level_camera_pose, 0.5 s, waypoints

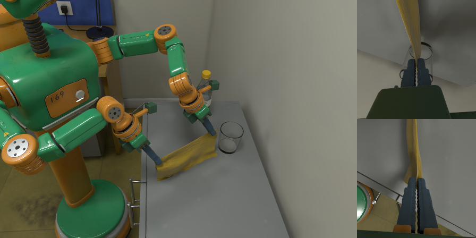R -34 624 476, 47 88 4, 49 -22 -85, 3. L 138 624 599, 49 87 8, -49 20 85, 3. Camera 738, 3 69 72, 100 -5 0
R492656369547588504549478415003 L535656400549587508451520585003

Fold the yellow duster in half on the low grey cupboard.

R483667381561577480543448426004 L526667412562577483456551574006
